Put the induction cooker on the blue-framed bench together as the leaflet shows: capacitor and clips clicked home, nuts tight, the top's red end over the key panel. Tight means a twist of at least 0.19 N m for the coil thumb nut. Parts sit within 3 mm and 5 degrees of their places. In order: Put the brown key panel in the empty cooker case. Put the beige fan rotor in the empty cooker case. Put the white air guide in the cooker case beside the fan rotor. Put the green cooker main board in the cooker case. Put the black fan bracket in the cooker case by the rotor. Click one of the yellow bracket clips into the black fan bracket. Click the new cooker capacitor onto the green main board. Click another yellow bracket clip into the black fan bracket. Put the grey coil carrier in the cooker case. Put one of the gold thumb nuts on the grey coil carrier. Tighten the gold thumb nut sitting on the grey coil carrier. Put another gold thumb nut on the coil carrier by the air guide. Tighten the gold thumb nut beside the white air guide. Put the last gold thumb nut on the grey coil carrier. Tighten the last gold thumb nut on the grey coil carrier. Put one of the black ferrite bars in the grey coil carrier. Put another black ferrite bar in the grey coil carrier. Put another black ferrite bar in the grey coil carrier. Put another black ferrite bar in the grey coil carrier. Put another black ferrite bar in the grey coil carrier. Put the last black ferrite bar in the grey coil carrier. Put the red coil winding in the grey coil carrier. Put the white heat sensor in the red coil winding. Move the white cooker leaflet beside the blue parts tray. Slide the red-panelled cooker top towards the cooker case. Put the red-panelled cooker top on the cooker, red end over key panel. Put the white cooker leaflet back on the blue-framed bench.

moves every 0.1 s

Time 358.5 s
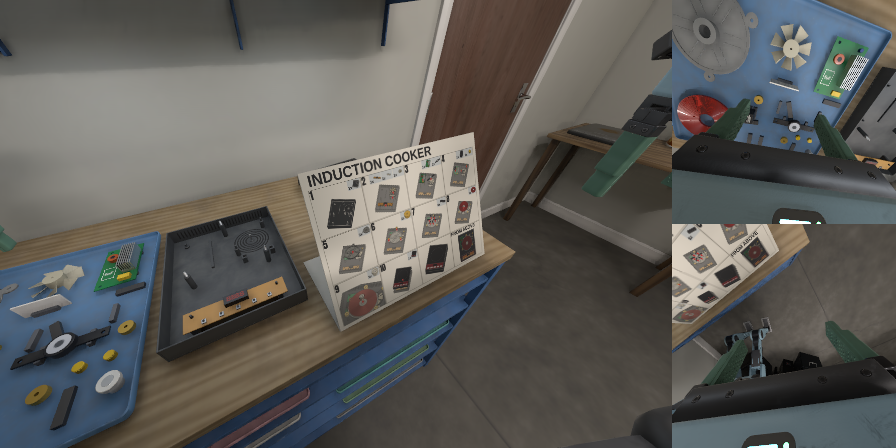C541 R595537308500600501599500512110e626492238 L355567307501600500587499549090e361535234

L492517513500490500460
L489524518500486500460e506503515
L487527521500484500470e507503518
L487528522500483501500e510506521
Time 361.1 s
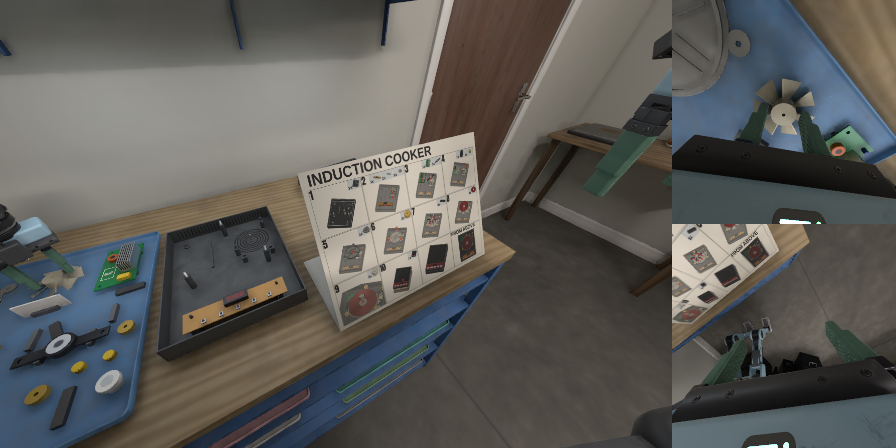C541 R595537308500600501599500512110e626492238 L345603324501600501557499582038e369545251

L500500500500500500462
hold
hold
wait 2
L500487500
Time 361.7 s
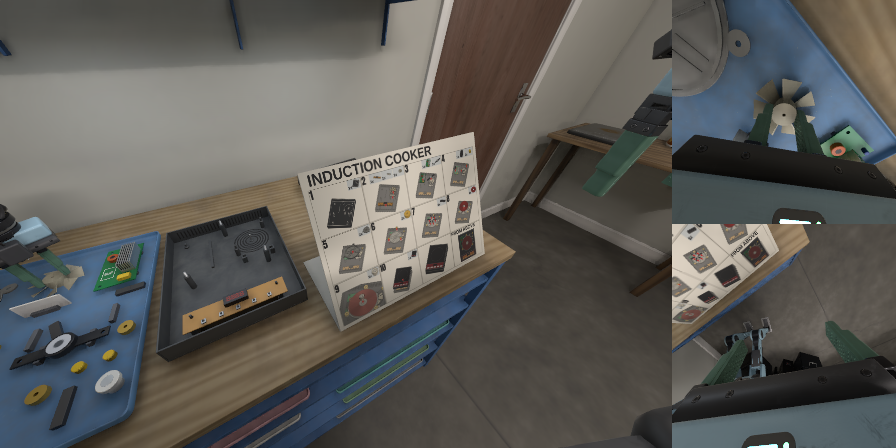C541 R595537308500600501599500512110e626492238 L345603324501600501557499582031e369545251

L501472500
L506460502
L513459504
L529472510
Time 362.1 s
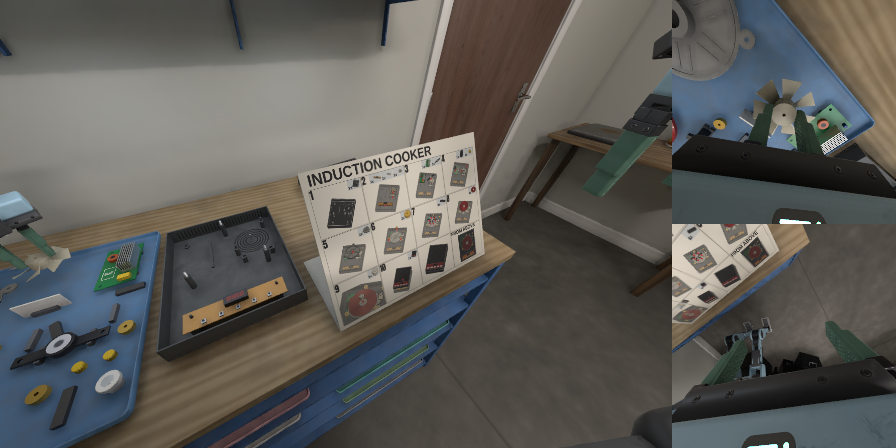C541 R595537308500600501599500512110e626492238 L349587326500600501557499582031e369540251

L544489515499499500500
L551498518
L552500518e509497511
L552501517e511496514
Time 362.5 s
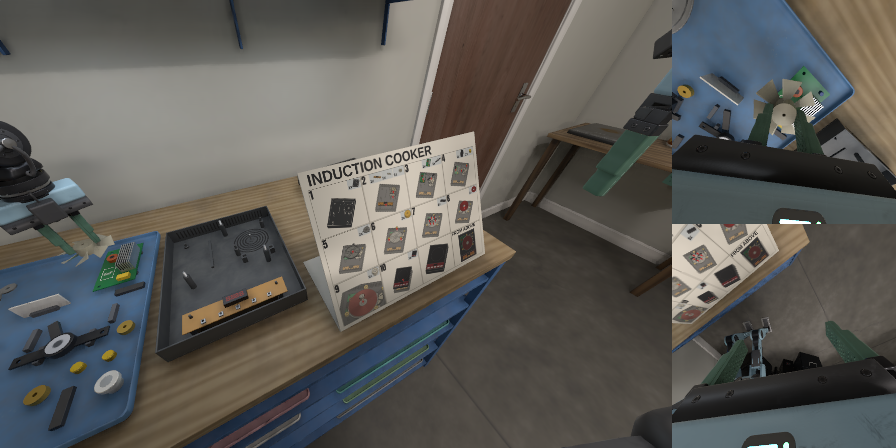C541 R595537308500600501599500512110e626491238 L371585332500600500557500582031e372538255

L551500517500499500500
L551499517
L551501517
L552500517
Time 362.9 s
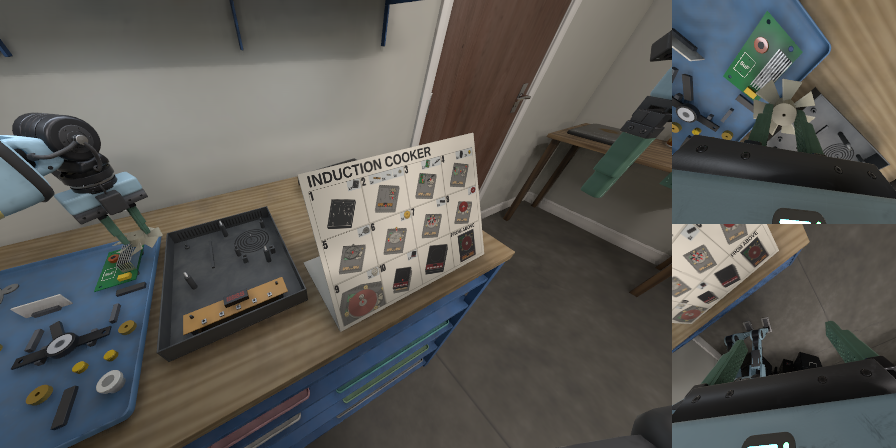C541 R595538309500600501599500512110e626492238 L393586340500600499556500583031e379538263

L552500517500499500500
L552500517
L551500517
L551500517
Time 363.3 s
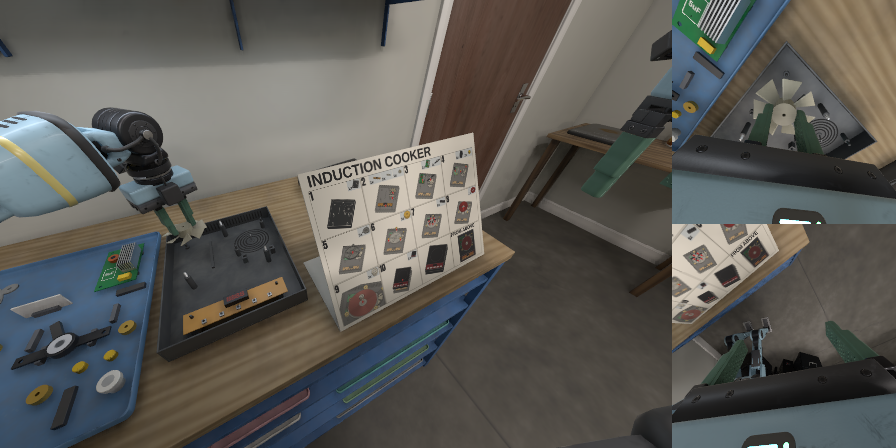C541 R595538309500600501599500512110e626492238 L416586347500600499555501583031e390538273

L551500517
L551500516500499500500
L549501516
L542507514
